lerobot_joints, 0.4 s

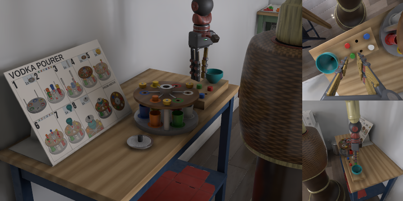R joints 32 43 10 121 -1 6 1, 402 -233 916, -1 0 -100, 53 85 0, 30. Torso joints 410. Camera 37 1176 1448, 35 -84 -41, -93 -38 -1
{"j1.pos": 32.1, "j2.pos": 43.2, "j3.pos": 10.4, "j4.pos": 121.2, "j5.pos": -1.0, "j6.pos": 5.7, "j7.pos": 0.8, "grip.pos": 23, "t1.pos": 409.6}

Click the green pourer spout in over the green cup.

{"j1.pos": 32.1, "j2.pos": 43.9, "j3.pos": 10.7, "j4.pos": 120.7, "j5.pos": -1.1, "j6.pos": 5.1, "j7.pos": 0.9, "grip.pos": 23, "t1.pos": 409.6}
